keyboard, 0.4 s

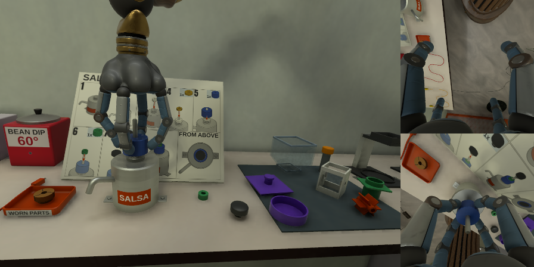R -137 151 433, 0 100 0, 100 0 0, 52, tips 0 -34 180, 36 1 179, 0 37 179, -35 0 179. L -344 -23 79, -1 100 9, 79 6 -61, 195, tips 0 110 179, 110 0 179, 0 -110 179, -110 0 179. Base. Camera 1062, 2 28 96, 100 -7 0

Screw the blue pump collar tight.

R> f1 e21 x19 thumb 0 28 -18 index -41 0 -26 middle 0 -46 -28 ring 40 0 -27
